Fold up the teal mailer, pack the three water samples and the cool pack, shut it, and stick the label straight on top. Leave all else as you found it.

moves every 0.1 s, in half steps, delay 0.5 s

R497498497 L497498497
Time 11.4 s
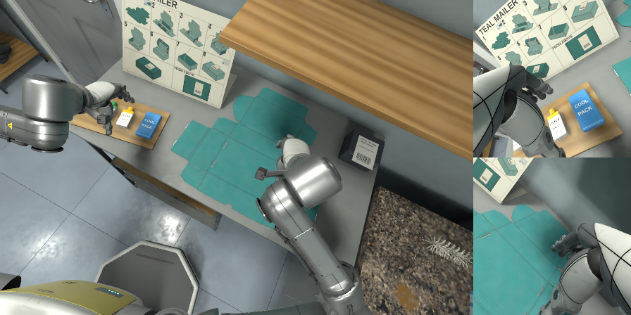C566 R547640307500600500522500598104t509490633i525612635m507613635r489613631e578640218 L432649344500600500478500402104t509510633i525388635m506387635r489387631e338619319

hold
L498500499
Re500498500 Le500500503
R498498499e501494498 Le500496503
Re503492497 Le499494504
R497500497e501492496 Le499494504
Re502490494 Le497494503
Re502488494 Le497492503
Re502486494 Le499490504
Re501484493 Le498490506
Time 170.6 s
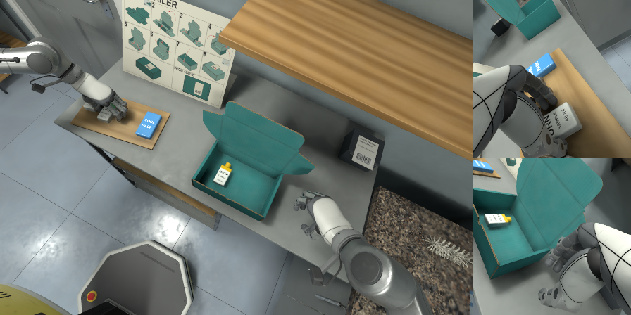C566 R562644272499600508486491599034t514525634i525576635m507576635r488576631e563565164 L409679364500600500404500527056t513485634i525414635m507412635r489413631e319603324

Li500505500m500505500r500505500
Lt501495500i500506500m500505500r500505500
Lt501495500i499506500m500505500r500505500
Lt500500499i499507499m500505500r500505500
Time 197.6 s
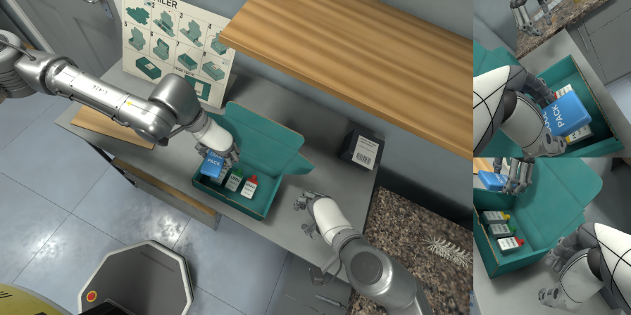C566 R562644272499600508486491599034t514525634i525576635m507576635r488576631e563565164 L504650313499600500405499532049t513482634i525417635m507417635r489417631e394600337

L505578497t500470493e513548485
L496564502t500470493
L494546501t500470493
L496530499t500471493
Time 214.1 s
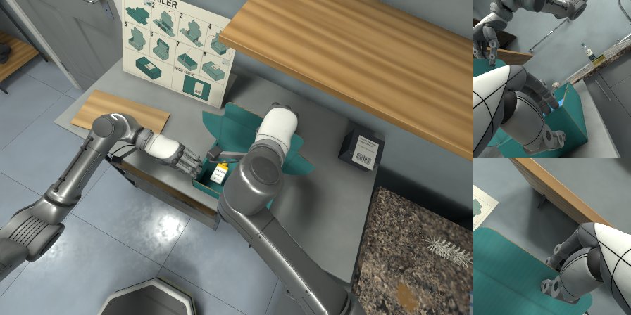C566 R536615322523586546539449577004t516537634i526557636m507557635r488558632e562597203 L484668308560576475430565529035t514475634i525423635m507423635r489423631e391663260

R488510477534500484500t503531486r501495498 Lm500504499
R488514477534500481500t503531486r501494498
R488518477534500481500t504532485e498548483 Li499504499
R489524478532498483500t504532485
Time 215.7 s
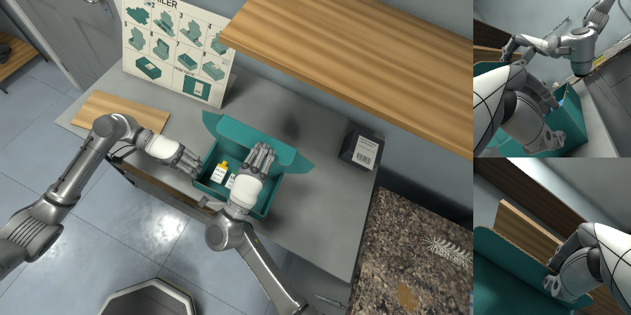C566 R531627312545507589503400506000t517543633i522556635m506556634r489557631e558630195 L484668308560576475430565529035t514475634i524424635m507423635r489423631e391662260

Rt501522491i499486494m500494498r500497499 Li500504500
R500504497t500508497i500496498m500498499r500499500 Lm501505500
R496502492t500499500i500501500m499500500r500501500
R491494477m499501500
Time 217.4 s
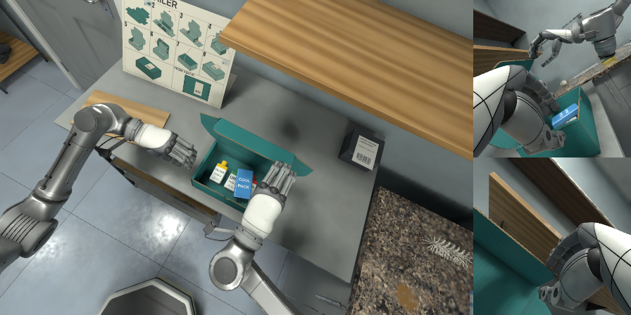C566 R542624293553539576515408537034t515526634i524577634m506575635r489573631e569626181 L480656312560577477425564519033t514475634i525426635m507426635r489423631e388661262

R534498503480494530500 L501466524474462512500
R531500510484492531500 L500466526474462512500
R527500515487490531500 L501466527477460512500
R526502516490488531500 L501466527477460512500
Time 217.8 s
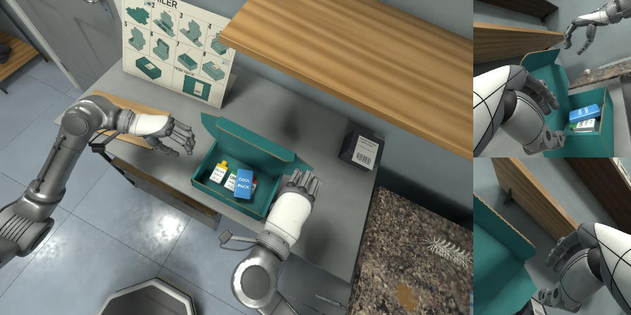C566 R552623287547566558530426560034t514525634i524576635m506576635r489577631e576616174 L479648318559578478419557486034t514475634i525424636m507424635r489423631e385660262

R526502516493488533500 L501466524474462512500e533482514
R526502519493488533500 L502466525474462512500
R526504519494488532500 L505466528476462514500
R526504519494488532500e502476504 L507468529477464512500
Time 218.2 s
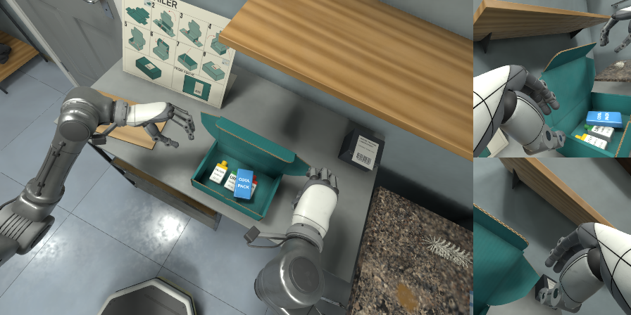C566 R558624288527583549542444571034t514525634i524576635m506576635r489577631e579608169 L480641324558579479423544454034t514475634i525424636m507424635r489423631e386658264

R526504519493488533500 L511472530480468512500
R525504520492488532500 L520476532484474510500
R525506520493488530500 L533486535491484505500
R526506522494488532500 L542496534
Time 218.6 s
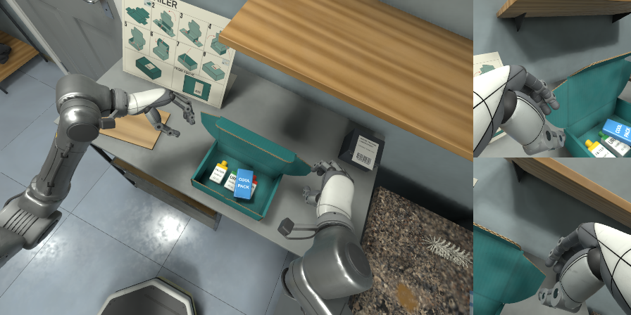C566 R563626292501589545547460579034t514525634i524576635m506576635r489577631e581603166 L480634331556580480437525426034t514475634i525424636m507424635r489423631e392655267

R526508522492490532500 L527500520
R522506518493490530500 L508498506
R508498509497494519500
R499496502 L495498496
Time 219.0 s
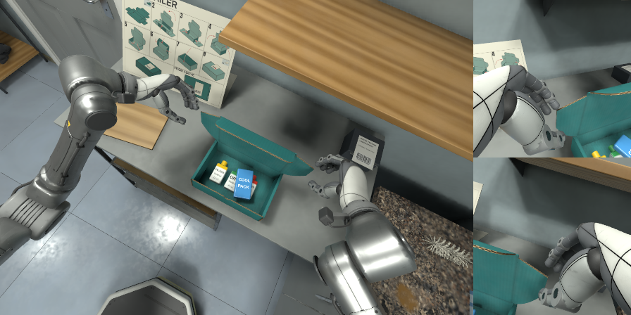C566 R568627297475589539547476585034t514525634i524576635m506576635r489577631e581598166 L484628338555581480454509412034t514475634i525424636m507424635r489423631e399646272

hold
hold
hold
hold
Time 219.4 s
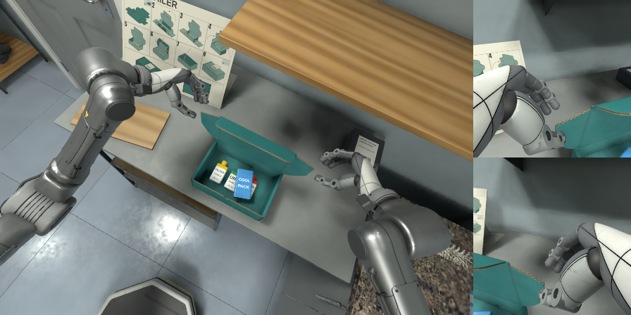C566 R573629301452582532543491590034t514525634i524576635m506576635r489577631e580594172 L489628342554582480455509411034t514475634i525424636m507424635r489423631e405642274

R496498499 L496500499
R493498499 L494500501
hold
hold
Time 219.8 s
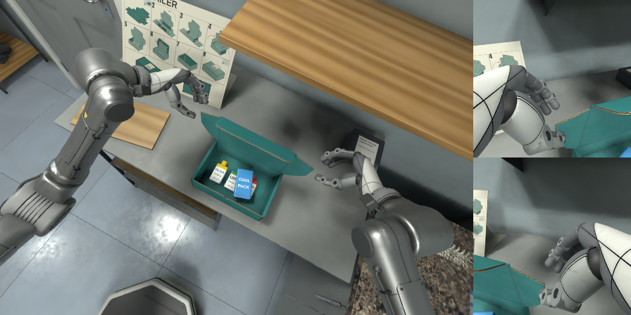C566 R573628301451581532543491590034t514525634i524576635m506576635r489577631e579594172 L489628342554582480455509411034t514475634i525424636m507424635r489423631e404642273

hold
R486514504497500500500t500503500i500498500m500497500r500498500 L508512496499500502500t500497500i500504500m500503500r500503500
R477530509t501505500i500496500m500495500r500496500 L519528493t501495500i500506499m500504500r500505500
R473536514497502500500i500496500m500495500r500496500 L524536494496502502500i500506499m500504500r500505500
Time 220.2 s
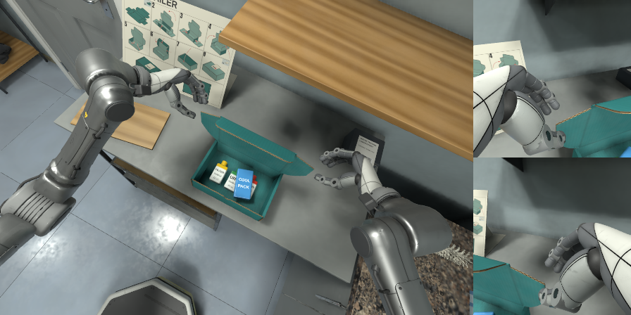C566 R572629301451581532543491590034t514525634i524576635m506576635r489577631e579594173 L489629342554582480455509411034t514475634i525424636m507424635r489423631e404642273

R473536514t501504500i500496500m500495500r500496500 L524538494t501496500i500505500m500504500r500505500
R474534512497502503500t500503500i500496500m500495500r500496500e489514522 L522534492497500500500t500497500m500504500r500505500
R474532510496502502500t500503500i500496500m500495500r500496500 L520532491499500502500t500497500i500504500m500504500r500505500
R482518506t500503500i500496500m500495500r499496500 L512518495t500497500i500505500m500504500r500505500
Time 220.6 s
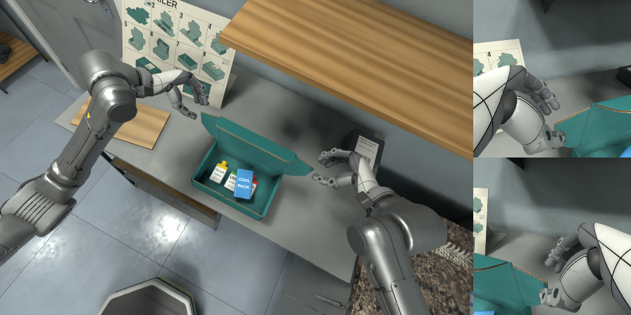C566 R571631302451582531543492590032t515527634i524575635m506574635r489576631e579595173 L490631342554582480455508411031t515473634i525426636m507426635r489425631e405642273

Rt500503500i500496500m500495500r499496500 L503504497500500500500t501497500i500505500m500504500r500505500
Rt500503500i500496500m500495499r500496500 L497498497t501496500i500505500m500504500r500505500
Rt500503500i500495500m500495499r500496500 Li500505500m500505500r500505500
Rt500503500i500495500m500495500r500496500 Lt501496500i500505500m500505500r500505500
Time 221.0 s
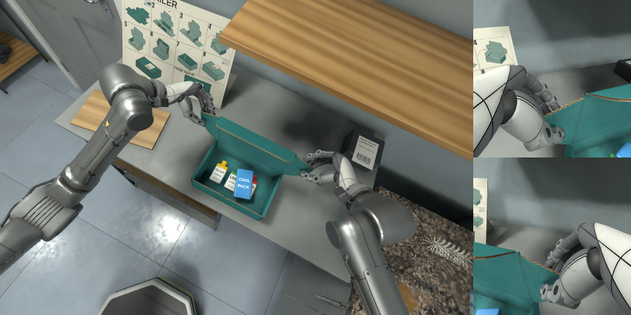C566 R566639305450582529545495589021t515532634i524569635m506568636r489570631e578598177 L496639341553582477454505411021t515468634i525432635m507431635r489431631e408644271

Rt501503500i500495500r500496500 Lt501497500i500505500m500505500r500505500
Rt501503500i500495500m500501500r500496500 Lt501496500i500505500m500505500r500505500
Rt501503501i500495500r500496500 Lt501497500m500505500
Rt501503501i500496500r500496500 Lt500499500i499501499
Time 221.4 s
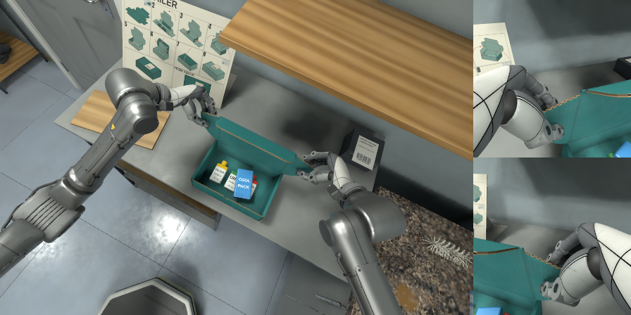C566 R564641306451582529545496589012t516535634i524564635m506561635r489565631e577599178 L497641340552582477454505412011t516464634i525439635m507436635r489438631e409645270

Rt501504500i500498500r500496500 Lt501491497i498506497m500501499r500504500
Rt500502499i500498499r500496500 Lt502480492i497511495m499503497r500504500
R497498497500504500500t501512496i499492497m500497499r500496500 L497498497500498500500t503473488i497516493m499506496r500505498
R492500488503520500500t502522491i497487494m500494497r500497499 L493500486503480497500t503474489r500507497
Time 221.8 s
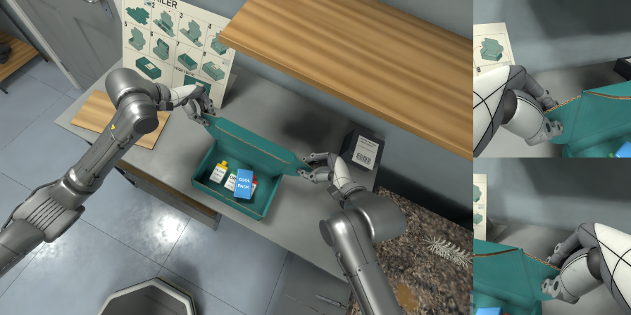C566 R564641306451582529545496589004t517539634i525558636m506559635r489560631e577599178 L497641340552582477454505412002t517461634i525443636m507442635r489444632e409645270

R484502479508536499500t503529487i496484492m500492496r500496498 L489500475505462494500t502474489
R479502472510544500500t503528488i496485493m500495498r500494497 L490500468505454491500t503474488i492513494e494548461
R479502475512546502500t503527488 L491502470505454491500t503473488m500504498e493540465
R477504481512546502500t503526488i500484493r501495498 L493504471505454491500t503473488e493534471
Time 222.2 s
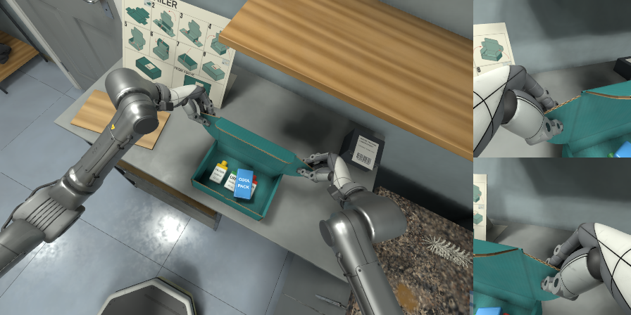C566 R565641306451582529545496589002t517540635i525557636m506560635r488556632e577599178 L497641340552582477454505411000t517459634i525445635m506444634r488445633e409645270

R476506482512546502500t502526488i501483493 L495508472505454491500t502475489i498516493e491526480
R474508484510546503500t502526489 L497508472503454490500t502475489r501507497e493518486
R475508487510546503500t502526489 L499510473502452488500t502475489e499510492
R473510488512546505500t502526488i502482492 L502510473502452488500t502474489e504504495
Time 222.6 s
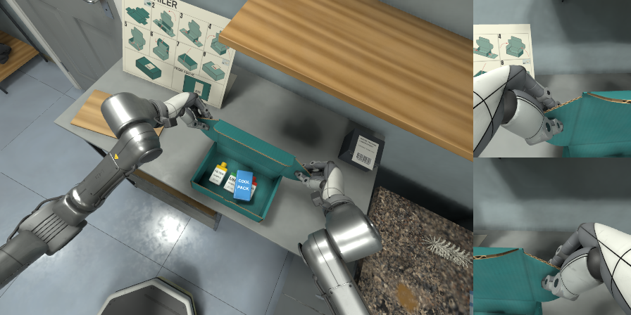C566 R562641302461580545567491574000t517542634i520556635m506557634r488556631e579605172 L496641336560580496480509402000t517459634i525445635m506445634r488445632e408653264

R475510490512544505500t501526488 L500510474503456490500t501474489e508498499
R481508495506528502500t501526488i500483492 L500508484502472494500t501474489e508496499
Rt501527488i495487494 Lt501474489i502516493m500503499e507496501
R493500502t501527488i494489495r500494497 Lt501474489
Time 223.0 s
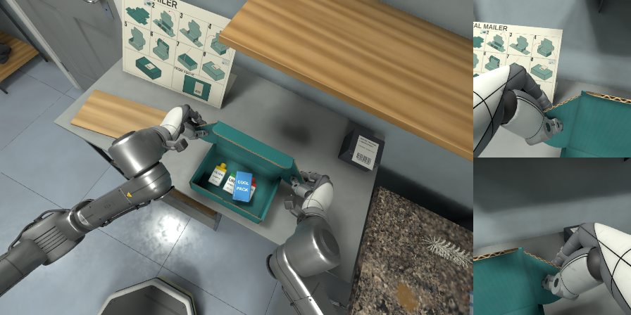C566 R559641299479575562588487546000t517543634i518556635m506556634r489555631e576618171 L495641331563575520515513402000t517459634i519446635m506445634r488447632e406660259

Rt501527488i495487494 L501502498t500474489i499515493
Rt501526489 Lt500474489i493511495
Rt501526489i495485494 Lt500474488i495512494
Rt501526489r500495498 Lt500474489i500516493
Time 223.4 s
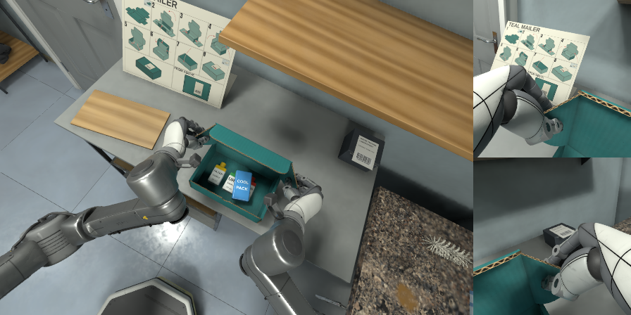C566 R557642297494571570597486522000t517542634i528555635m506556634r489556632e571627177 L495642328560571538540514410000t517459634i519445635m506445634r489448631e406660259

Rt501525489i496486494 Lt500476489i498515493
R490504500502506501500t500519493i499488495m500497499r500496498 L504502493500494497500t499482493i497510496m500501500r500505497
R481504497503512503500t500514495i499491496m500499499 L507504482499486494500t498486495i496507497m499500500e517500496
R474506497503516503500t499511496i498493497 L509506476499482494500t498489496i499506497m500499500r500504498e517496498
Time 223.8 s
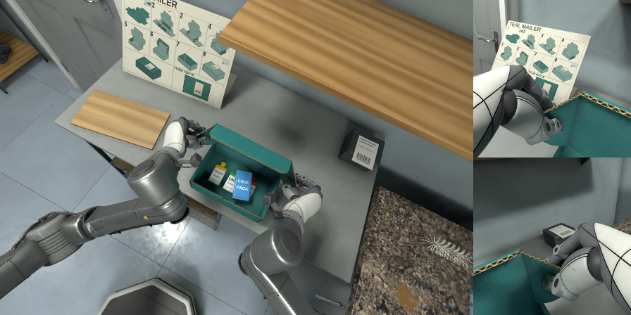C566 R556642297494571570597486522000t517542634i527556636m506557634r489556631e571627177 L495642328559571537540514410000t517459634i522445636m507445634r489447632e407660259

R470506499503516503500t499509497i499494497m500500499r500498499 L511506478501484496500t497492498i499506498m500499501r500502499e518494500
R469506500504514501500t498506498i499494498m500500501 L514506477501486496500t497494498e517494498
R467506502504510501500t498505499r499500500 L516506477501488496500t496496499r500501500e517494498
R470510499506506499500t498504499m500501501r500501501 L515510476504492495500t496497499i498509497m500499500e507498498
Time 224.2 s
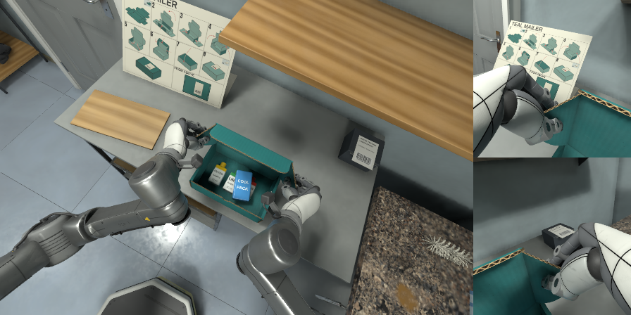C566 R556643297496570571597487518000t517543634i525556636m506557634r489556631e570627177 L495643327559571539543513411000t517458633i525444636m507445634r488447631e407660258

R472516493506504499500t498503499 L510516475505496497500t497498499m500501499r500499500e497504497
R475522487506502499500t498503499 L502522473505500497500t497497499e488512493
R479528485505500497500t498503499 L496528473504504498500t497497499e482520487
R483534483504496495500t498504499 L494532476504504498500t497497499e476522485
